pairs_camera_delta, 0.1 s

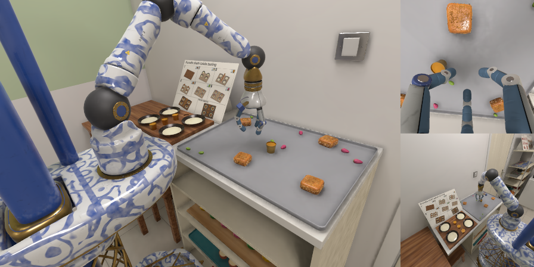R 198 -22 810, 11 88 46, -36 -40 84, 50, tips 0 -33 147, 29 17 146, -29 16 147. Base. Camera 460, -11 -88 -46

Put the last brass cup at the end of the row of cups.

position x=+39 y=+22 z=-29 rotation rx=-0.1 ry=+0.3 rz=-0.4 grip=-1 thumb thumb_x=+0 thumb_y=+0 thumb_z=-1 index index_x=+0 index_y=+0 index_z=+0 middle middle_x=+0 middle_y=+0 middle_z=+0 | base forward=+0 left=+0 turn_left=+0.0
